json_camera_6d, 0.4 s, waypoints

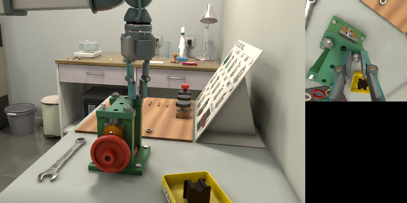R -37 -24 698, -3 96 28, 90 -10 42, 16. Base. Camera 336, 3 -96 -28
{"arm": {"position": [-0.037, -0.024, 0.698], "rotation": [-0.430, -0.265, 0.863, 0.903, -0.097, 0.420], "gripper": 0.016}, "base": [0.000, 0.000, 0.000]}

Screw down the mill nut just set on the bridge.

{"arm": {"position": [-0.037, -0.024, 0.698], "rotation": [0.461, -0.238, 0.855, 0.887, 0.152, -0.436], "gripper": 0.000}, "base": [0.000, 0.000, 0.000]}
